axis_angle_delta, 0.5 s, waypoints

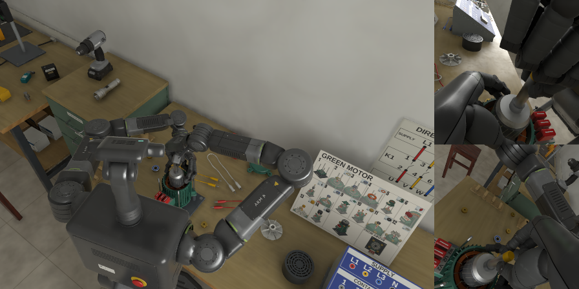R 343 18 274, 0 0 -100, 30 95 0, 0, tips 15 38 123, 16 60 125, 6 45 62, -10 42 56, -22 42 51. L 345 18 195, -80 15 -58, 18 98 0, 73, tips 15 -3 124, 24 -91 126, 6 -91 126, -10 -41 64, -22 -40 58. Base. Camera -330 -319 1225, 64 18 -75, 32 -94 5

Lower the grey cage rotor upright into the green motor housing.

right position: 0.0 0.0 0.4; thumb: 0.6 4.1 -2.5; index: 1.1 -4.5 -3.1; middle: 0.0 0.0 0.0; ring: 0.0 0.0 0.0; little: 0.0 0.0 0.0
left position: 1.2 -0.3 1.2; gripper: 7.2; thumb: 0.0 0.0 0.0; index: 0.0 0.0 0.0; middle: 0.0 0.0 0.0; ring: 0.0 0.0 0.2; little: 0.0 0.0 0.1
